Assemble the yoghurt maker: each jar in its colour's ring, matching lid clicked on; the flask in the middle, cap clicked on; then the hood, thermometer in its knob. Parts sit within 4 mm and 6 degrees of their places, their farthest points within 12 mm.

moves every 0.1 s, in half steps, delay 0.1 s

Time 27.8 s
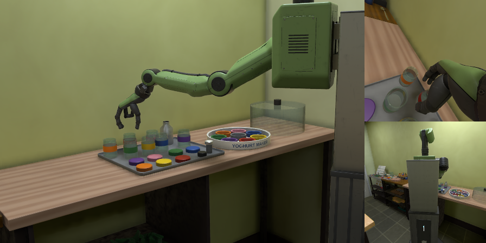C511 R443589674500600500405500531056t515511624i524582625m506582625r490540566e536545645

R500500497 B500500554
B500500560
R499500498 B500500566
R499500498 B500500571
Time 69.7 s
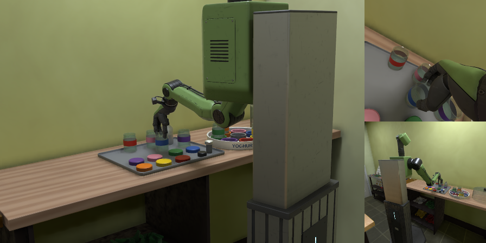C511 R476600687500600500457500590044t515517624i524576626m506576625r490540561e538567614

R517428506500508500500
R532422513500514500500r500501497
R548426521500522500500
R562438527498526499500
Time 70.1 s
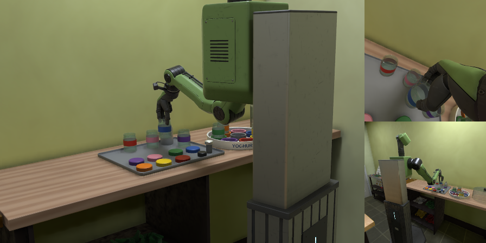C511 R481586689500600500464500593044t515516624i524575625m506575625r490541558e539564618

R571452532498530499500t502523495r500501498
R579468533500534500500
R586480534500536500500
R587490535499536497500
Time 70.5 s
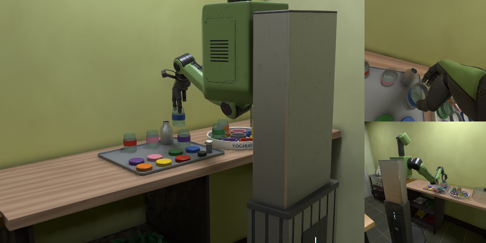C511 R497577696500600500488500599044t515516624i524575625m506575625r490542556e546561624

R587494537499536497500
R587498537500538500500
R585502536500538500500
R585502536501536498500
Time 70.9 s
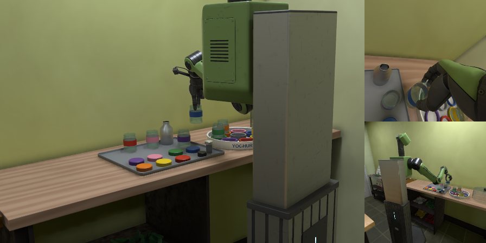C511 R515576704501600499516501599044t515516624i524575625m506575625r490542556e556557629

R586502534501536498500
R584502533500538500500
R586502534498538499500
R587500535501536498500
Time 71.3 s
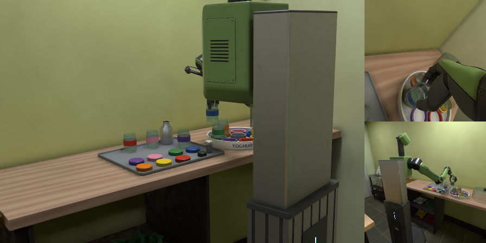C511 R533577712501600499542501591044t515516624i524575625m506575625r490542556e564553633

R591502537501536498500
R595504538500536500500
R598506540500534500500
R600512541502530501500
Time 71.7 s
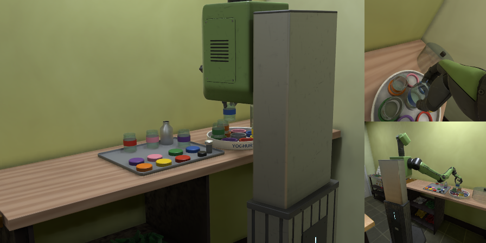C511 R552578720501600498565501576044t515516624i524575625m506575625r490542556e569547637

R598522540503524499500
R589530536503516499500
R575538529503508499500
R554546521503500499500
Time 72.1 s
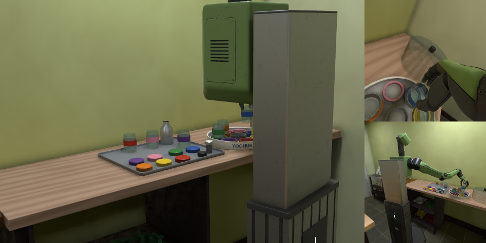C511 R573584729500600499576501565044t515516624i524575625m506575625r490542556e573540641

R532548513503496499500
R513536506503496499500
R502518501
R500504500500498500500
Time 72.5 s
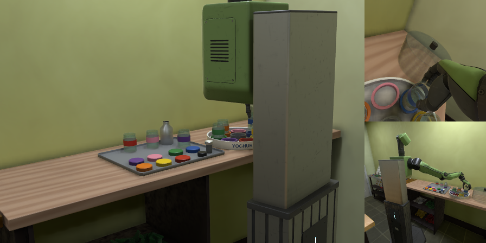C511 R579593732500600500575500566044t515516624i524575625m506575625r490542556e573539641

Rt503523495i498489498r500501500
hold
hold
R497506496
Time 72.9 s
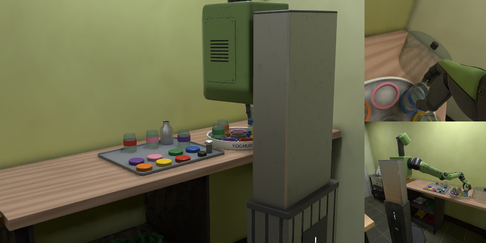C511 R579593732500600500575500566044t516516624i524576625m506575625r490543556e573539641

R496516494
R497520496500498500500
R498520499500496500500
R498520499500496500500
